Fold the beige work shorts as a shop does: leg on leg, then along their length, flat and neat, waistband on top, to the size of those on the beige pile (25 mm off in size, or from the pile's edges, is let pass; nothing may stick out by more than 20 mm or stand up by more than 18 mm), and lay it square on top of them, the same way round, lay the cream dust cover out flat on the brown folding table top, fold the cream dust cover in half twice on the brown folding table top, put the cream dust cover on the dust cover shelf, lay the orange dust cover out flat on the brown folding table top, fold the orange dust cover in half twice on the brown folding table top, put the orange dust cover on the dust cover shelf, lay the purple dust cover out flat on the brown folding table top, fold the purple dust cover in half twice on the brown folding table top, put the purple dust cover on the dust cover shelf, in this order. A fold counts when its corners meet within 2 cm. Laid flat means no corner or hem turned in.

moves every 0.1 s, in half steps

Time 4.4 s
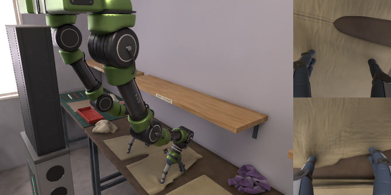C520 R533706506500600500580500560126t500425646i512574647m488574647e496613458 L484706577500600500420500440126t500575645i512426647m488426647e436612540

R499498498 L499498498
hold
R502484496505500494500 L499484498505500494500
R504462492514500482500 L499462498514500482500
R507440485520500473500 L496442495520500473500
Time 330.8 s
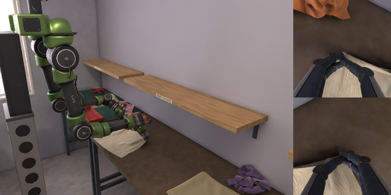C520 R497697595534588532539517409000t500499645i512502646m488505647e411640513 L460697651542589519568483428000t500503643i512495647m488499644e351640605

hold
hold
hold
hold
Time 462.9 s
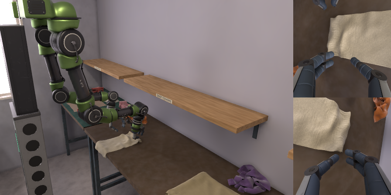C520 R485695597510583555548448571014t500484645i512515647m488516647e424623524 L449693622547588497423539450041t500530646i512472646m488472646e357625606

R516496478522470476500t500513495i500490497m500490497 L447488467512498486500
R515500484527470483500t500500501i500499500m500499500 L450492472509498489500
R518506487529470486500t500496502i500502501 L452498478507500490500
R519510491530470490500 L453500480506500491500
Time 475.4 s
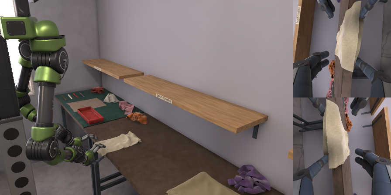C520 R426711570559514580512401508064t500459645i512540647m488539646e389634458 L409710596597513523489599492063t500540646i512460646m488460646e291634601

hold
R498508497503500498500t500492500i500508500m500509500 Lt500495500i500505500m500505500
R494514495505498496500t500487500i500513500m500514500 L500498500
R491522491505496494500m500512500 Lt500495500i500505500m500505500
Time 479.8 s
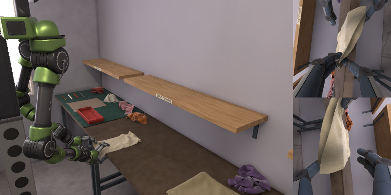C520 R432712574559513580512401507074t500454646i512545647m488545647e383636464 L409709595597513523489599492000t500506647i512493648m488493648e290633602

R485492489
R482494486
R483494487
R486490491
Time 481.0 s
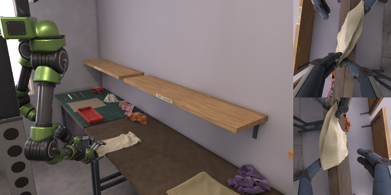C520 R426707571559513580512401507074t500454646i512545647m488545647e388634457 L409709595597513523489599492000t500506647i512493648m488493648e290633602

hold
hold
R499500498t500502500i500498500m500498500
R499502498t500505500i500495500m500495500 Lt500483492i500513494m500512494
R498504497 Lt500484492
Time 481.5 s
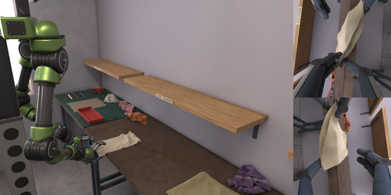C520 R426707570559513580512401507071t500456646i512543647m488543647e388634457 L409709595597513523489599492000t500506647i512493648m488493648e290633602

R499506498t500505500i500495500m500495500 Li500512495m500512495
R499504498t500505500i500495500m500495500
R497504500t500505500i500495500m500495500
R499504498t500505500i500495500m500495500 Lt500485493
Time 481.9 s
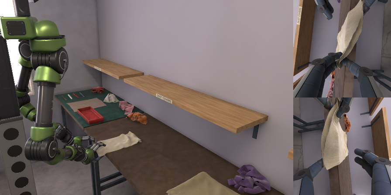C520 R426708570559513580512401507059t500462646i512537647m488538647e389634457 L409709595597513523489599492000t500506647i512493648m488493648e290633602

R498504497t500505500i500495500m500495500
R498504497t500505500i500495500m500495500
R498504497t500505500i500495500m500495500
R499504498t500505500i500495500m500495500 Lm500511495
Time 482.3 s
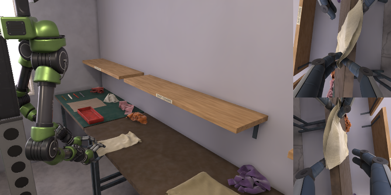C520 R426709570559513580512401507048t500468646i512532647m488532647e389634457 L409709595597513523489599492000t500506647i512493648m488493648e290633602

Rt500505500i500495500m500495500
Rt500505500i500495500m500495500
Rt500505500i500495500m500495500
Rt500505500i500495500m500495500
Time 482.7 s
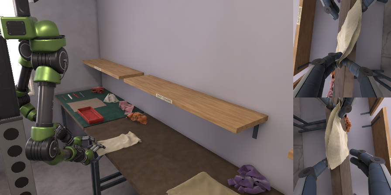C520 R426709570559513580512401507036t500474646i512526647m488526647e389634457 L409709595597513523489599492000t500506647i512493648m488493648e290633602

Rt500505500i500495500m500495500
Rt500505500i500495500m500495500
Rt500505500i500495500m500495500
Rt500505500i500495500m500495500
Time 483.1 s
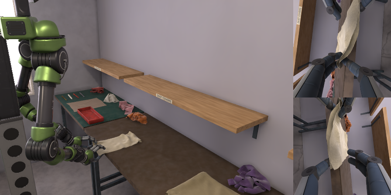C520 R426709570559513580512401507024t500480646i512520647m488521647e389634457 L409709595597513523489599492000t500506647i512493648m488493648e290633602

Rt500505500i500495500m500495500
Rt500505500i500495500m500495500
Rt500505500i500494500m500495500
Rt500505500i500494500m500495500
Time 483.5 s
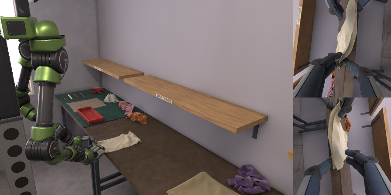C520 R426709570559513580512401507012t500486646i512515647m488515647e389634457 L409709595597513523489599492000t500506647i512493648m488493648e290633602

Rt500505500i500494500m500495500
Rt500505500i500494500m500495500
Rt500505500i500494500m500495500
Rt500505500i500494500m500494500
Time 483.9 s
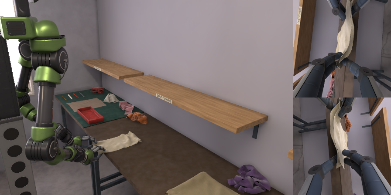C520 R426709570559513580512401507000t500491646i512508647m488509647e389634457 L409709595597513523489599492000t500506647i512493648m488493648e290633602

Rt500506500i500494500m500494500
Rt500507499i500493499m500493499
Rt500502499m500492499
Rt500508496i500493497m500493497
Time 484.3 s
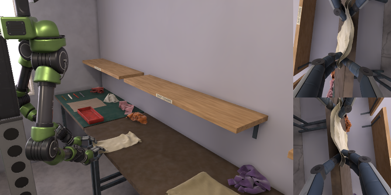C520 R426709570559513580512401507000t500492647i512505648m488507648e389634457 L409709595597513523489599492000t500506647i512493648m488493648e290633602

Rt500513494i500490495m500490495
Rt500517492i500488494m500489494
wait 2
R505488504496502505500 L505488504496500505500
R511476505493502510500t500519491i500486493m500486494 L510476507493498510500t500482491i500514494m500514494
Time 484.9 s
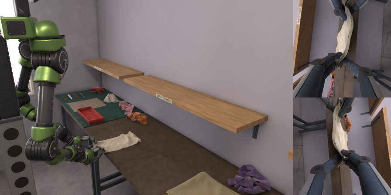C520 R426709570559514580513401508000t500492647i512505648m488506648e389634457 L409709596596513523488599492000t500506647i512493648m488493648e290633602

R516464508489500515500t500519490i500485492m500486493 L514464509491500514500t500481490m500514493
R515460511487500517500 L517460510490500517500i500515493m500515493
R517458513489498518500i500485493m500486493 L517460510489500518500
R517458513489500518500 L520458510489500518500
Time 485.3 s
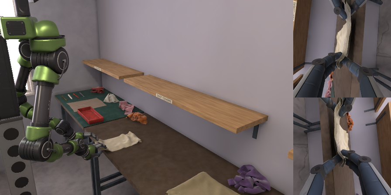C520 R429704571558524578521403514000t500493647i512505648m488506647e383633456 L411703597595523522480597487000t500506647i512493648m488493647e287632596

R525454517486500522500 L526454516485500521500
R532450521484500526500 L534448520482502526500
R539444526482498530500 L539444523480502530500
R540442528481498531500 L541442522478502531500
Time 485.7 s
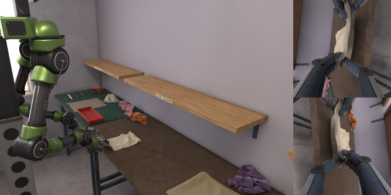C520 R433697574554537575533408521000t500493647i512505648m488506647e376634460 L416696600591537520467592479000t500506647i512493648m488493647e289633589

R540442528479498532500 L542442524478502531500
R542444527479498532500 L543444526478500531500
R544452527481500528500 L546452529481500528500
R547462528484500526500 L546462529483500525500
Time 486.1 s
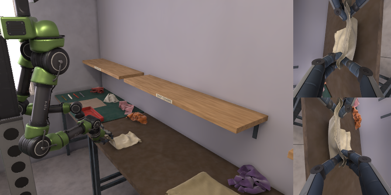C520 R439688578546554571548418531000t500493646i512505648m488506647e375638472 L423688604583553514453582468000t500506647i512493648m488493647e300638584

R548470529486500522500 L547470530486500522500
R548474529485500521500 L547472530485500521500
R548474529487500519500 L548474532487500519500
R548476529487500519500 L548474532487500519500
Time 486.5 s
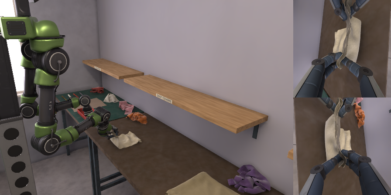C520 R447684582539564566557427537000t500493646i512505648m488506647e382642485 L430684609577563510444574462000t500505647i512493648m488493647e314642586

R548474529487500519500 L547474530488500521500
R548476529487500519500 L547476530488500521500
R547486530489500518500 L547486530489500518500
R546496529489500515500 L546496529489500515500
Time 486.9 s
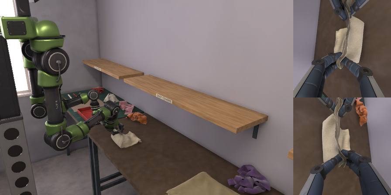C520 R454681587531572562565436542000t500493646i512505648m488506647e391644497 L437681613569572505436564458000t500505647i512493648m488493647e329644590

R544506527491500514500 L546506529491500514500
R544510527492500513500 L544510527492500513500
R546512526491500511500 L544512527492500513500
R546514526491500511500 L543514528492500513500
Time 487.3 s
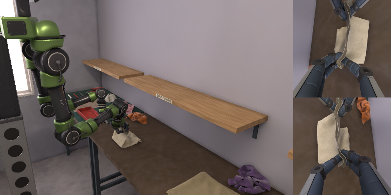C520 R461683592526577558569443545000t500493646i512505648m488506647e400643506 L444682618564577501432557455000t500505647i512493648m488493647e341643594

R542520524491500514500 L542518527491500514500
R538526522491500514500 L538524525491500514500
R535530521489500515500 L535530521491500514500
R534532520489500515500 L534532520489500515500
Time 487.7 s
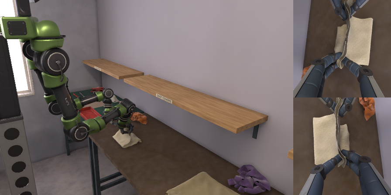C520 R468687595519582554573451548000t500493646i512505648m488506647e408641514 L451686622558582497428550452000t500505647i512493648m488493647e352641599

R534534520489500515500 L534534520489500515500
R534534520489500515500 L534534520489500515500
R530534518489500515500 L528534519490500517500
R525532514489500515500 L523532515490500517500
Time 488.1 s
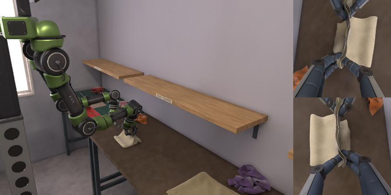C520 R473693599512586549577461550000t500493646i512505648m488506647e417638521 L456692625550586492424540449000t500505647i512493648m488493647e362638604

R520532510490500517500 L518532511490500517500
R517530510490500517500 L517530510489500515500
R515530511489500515500 L517530510491500514500
R514528509491500514500 L515528511491500514500
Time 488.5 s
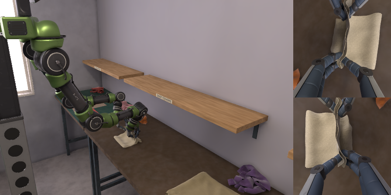C520 R476698600504590544580471552000t500493646i512505648m488506647e424634527 L459697627543590487420530447000t500505647i512493648m488493647e371634608

R509520506493500510500 L510520507
hold
hold
hold
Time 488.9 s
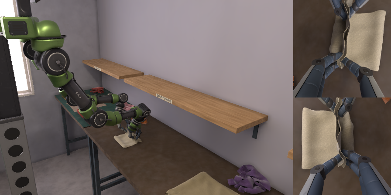C520 R478701601500591541581476553000t500493646i512505648m488506647e428631531 L461700628539591484419525447000t500505647i512493648m488493647e375631610

hold
hold
hold
hold
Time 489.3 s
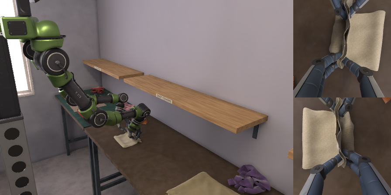C520 R478701601500591541581476553000t500493646i512505648m488506647e428631531 L461700628539591484419525447000t500505647i512493648m488493647e375631610

hold
L496498498
hold
hold
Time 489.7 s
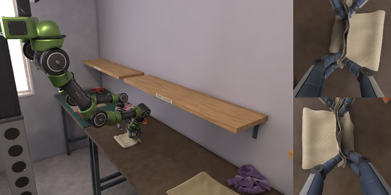C520 R478701601500591541581476553000t500493646i512505648m488506647e428631531 L461700627539591484419525447000t500505647i512493648m488493647e375631610

hold
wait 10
R503502500500500503500 L504502502498500504500
R508506504496500505500 L509506506495500506500
R511510509496500508500 L513510508494500509500
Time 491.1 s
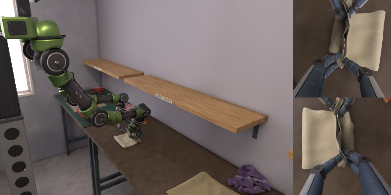C520 R478701601499591541582477553000t500493646i512505648m488506647e429630531 L461701628537591484419524447000t500505647i512493648m488493647e377630611

R514512509494500509500 L513514511494500509500
R514512509494500509500 L514514509494500509500
R513512508493500507500 L513512511496500508500
L507506507496500505500
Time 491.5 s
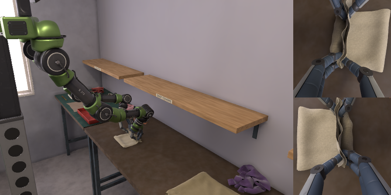C520 R480704603494592538583483554000t500493646i512505648m488506647e435625536 L464703629533592480418518446000t500505647i512493648m488493647e384624615

L502502503
hold
hold
hold
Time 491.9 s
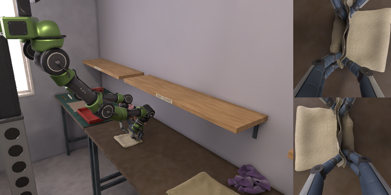C520 R481704603493593537583485554000t500493646i512505648m488506647e437623538 L464704630532593480418516446000t500505647i512493648m488493647e386623616

hold
Rt500516492i500487493m500488494 Lt500484491i500512494m500512494
Rt500503496i500499497m500499497 Lt500497496i500502497m500501497
Rt500490499i500511499m500511499 Lt500511499i500490499m500490499
Rt500485500i500515499m500515500 Lt500517500i500486500m500486500
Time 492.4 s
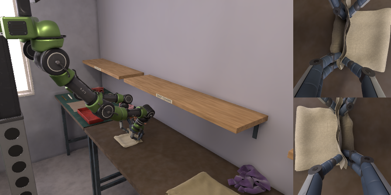C520 R481704603493593536583485554004t500489645i512510646m488510646e437623538 L464704630532593480418516446004t500510645i512489646m488489646e386623616

Rt500484501i500515500m500515501 Lt500517501i500486501m500486501
Rt500491500i500509500m500508500 Lt500509500i500492500m500492500
Rt500497500i500503500 Li500497500m500497500
hold
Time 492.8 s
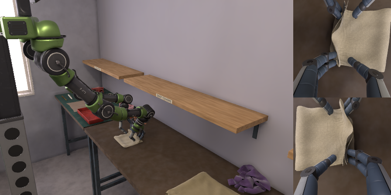C520 R481704603493593536583485554027t500477645i512521647m488521646e437623538 L464704630532593480418516446027t500522645i512479647m488479646e386623616

hold
hold
R500494500502500499500 L500494500502500499500
R504486502504500495500 L504486502504500495500
R508480504507500493500 L506478505504500492500
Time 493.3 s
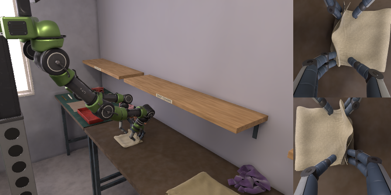C520 R481704604494593537583484554027t500478646i512521647m488521646e437623538 L465703630532593480418517446027t500523645i512479647m488479647e386623616

R509474506507500490500 L509474506506500491500
R509472506509500489500 L507472507508500487500
R509470506511500485500 L506470505511500485500
R506468505511500482500 L505466504513500481500
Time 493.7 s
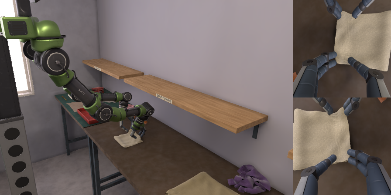C520 R483700605499591541581476553027t500478646i512521647m488521646e434626535 L466699632538591484419524447027t500523645i512479647m488479647e382626614

R505466504512500479500 L504466502515500479500
R502468503511500482500 L504470502511500482500
R501478502 L501480502
hold
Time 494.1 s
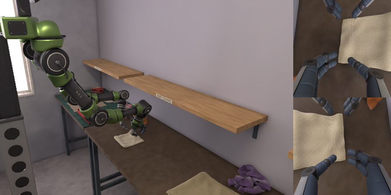C520 R484695606508588546579466551027t500478646i512521647m488521646e429630531 L467694632547588490422535449027t500523645i512479647m488479647e377630611

hold
L500498500
hold
hold
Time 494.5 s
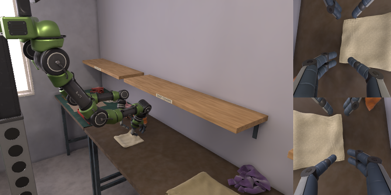C520 R485695606509588547578465551027t500478646i512521647m488521646e429630531 L468694632547588490422536449027t500523645i512479647m488479647e376630611

hold
hold
L496498498
hold
R497498500
hold
L499498498
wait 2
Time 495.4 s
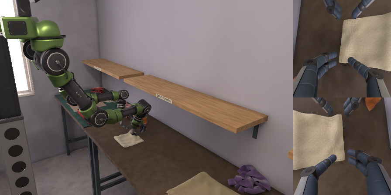C520 R484695606509588547578465551027t500478646i512521647m488521646e429630531 L467694632547588490422536449027t500523645i512479647m488479647e376630611

R503498490504492492500t500505500i500495500m500496500
R505498484508484484500
R508498477511476477500t500505500i500495500m500496500
R510496476513472473500t500504500i500496500m500496500
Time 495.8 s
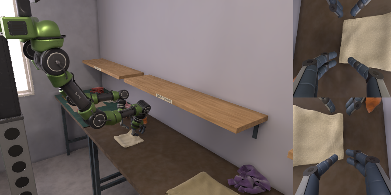C520 R485695604511586550572458555018t500482646i512517647m488518646e427632529 L467694632547588490422536449027t500523645i512479647m488479647e376630611

R510498473513470473500t500502500i500499500m500499500
R511498475513470473500t500506498i500495499m500496499
R511498475513472473500t500502499i500498499m500499500
R510498476512472472500t500506498i500495499m500496499
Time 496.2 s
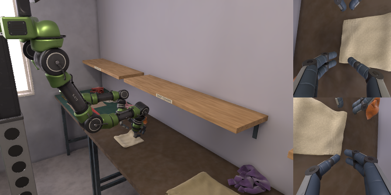C520 R487694601514580558556445562010t500487644i512513646m488515646e423635524 L467694632547588490422536449027t500523645i512479647m488479647e376630611

R511498475512472472500t500498501i500501501m500499501
R511498475513472473500
R514502478519470479500
R513506483524468485500i500501500
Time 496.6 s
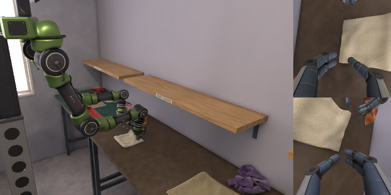C520 R489694597515573566538434565011t500486645i512513647m488514647e419638519 L467694632547588490422536449027t500523645i512479647m488479647e376630611

R514510485528468487500
R515512487530468490500
R515512487530468490500
R516512488530466490500
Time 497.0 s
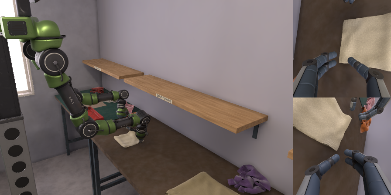C520 R492696595506561579522422559012t500485645i512514647m488514647e419638516 L467694632547588490422536449027t500523645i512479647m488479647e376630611

R516512488529466492500
R516512488530466493500
R516512488530468493500
R516510488531468492500
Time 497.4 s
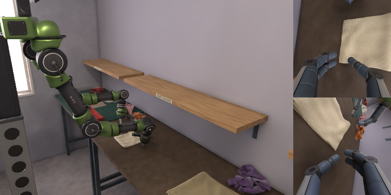C520 R494698594492548587509413548012t500485645i512514647m488514647e425637515 L467694632547588490422536449027t500523645i512479647m488479647e376630611

R515512489531468492500
R516512488530466490500
R517512490529466492500
R516510491529468492500
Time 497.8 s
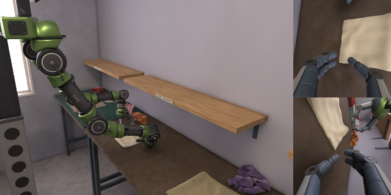C520 R496700593477533592498406534012t500485645i512514647m488514647e434632516 L467694632547588490422536449027t500523645i512479647m488479647e376630611

R511506492521478495500
hold
hold
hold
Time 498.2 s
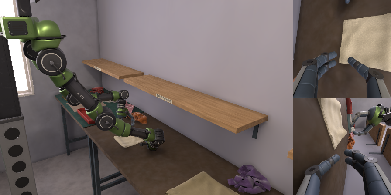C520 R498701592469525592493403524012t500485645i512514647m488514647e443627518 L468694632547588490422536449027t500523645i512479647m488479647e376630611

hold
hold
hold
hold
L500506500506498501500
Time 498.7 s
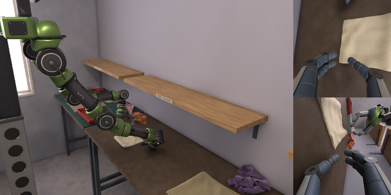C520 R498701592469525592493403524012t500485645i512514647m488514647e443627518 L467694632547588490422536449027t500523645i512479647m488479647e376630611

L501516502508496501500
L501524502510496503500
L501526502510496503500
L504524502
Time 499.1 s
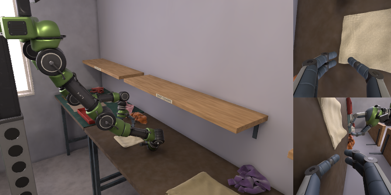C520 R498701592469525592493403524012t500485645i512514647m488514647e443627518 L468698633546589495423537449027t500523645i512479647m488479647e377630610

L502522503506498501500
L504518502
L501518502
L501518502
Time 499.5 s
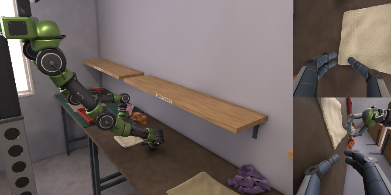C520 R498701592469525592493403524012t500485645i512514647m488514647e443627518 L469701633546589497423538449027t500523645i512479647m488479647e378629610

L501518502
L502518503
L501518504
L500512503
